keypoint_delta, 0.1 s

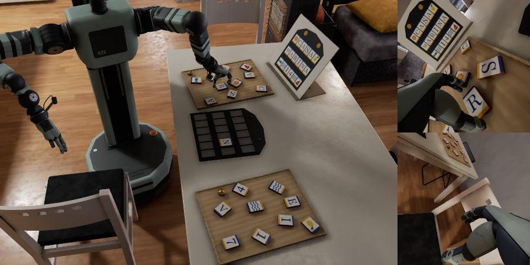R -537 1039 912, 0 100 0, 68 0 -73, 66, tips 13 0 105, 20 79 105, 5 79 105, -8 34 56. L 118 1137 1404, 0 100 1, -94 0 -35, 66, tips 13 0 105, 20 -78 106, 5 -79 105, -9 -34 55. Base. Camera 1170, 0 73 69, 100 0 0

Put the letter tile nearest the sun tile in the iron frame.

R500500500497500504503500497t500500500i500501500m500500500r500500500 L500508500505501502496501499t500499500i500500500m500501500r500500499 B500500500
